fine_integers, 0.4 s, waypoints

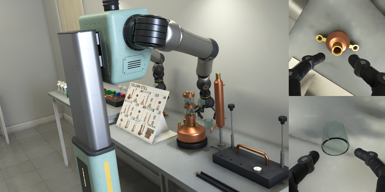R 634 102 72, 29 23 -93, -56 83 3, 57, tips 0 -39 145, 23 102 129, 0 37 147, -23 102 129. L 586 505 91, -2 4 -100, 57 -82 -4, 38, tips 0 28 145, 23 -102 129, 0 -27 146, -23 -103 129. Base. Camera -519 -1119 674, 50 83 -26, 83 -54 -11
63402,10159,7196,-8109,26645,1987,5750,0,-3860,14488,2303,10212,12889,0,3660,14682,-2303,10241,12920,58583,50500,9118,-29543,-9303,126,3764,0,2835,14500,2303,-10250,12915,0,-2700,14640,-2303,-10273,12900,0,0,0

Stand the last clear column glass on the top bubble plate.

63492,10116,3530,-7984,26610,1980,5798,0,-3908,14562,2303,10178,12962,0,3696,14686,-2303,10205,12968,58600,50500,9110,-29545,-9301,128,3187,0,2548,14493,2303,-10163,13004,0,-2360,14632,-2303,-10173,12900,-10,-25,-1
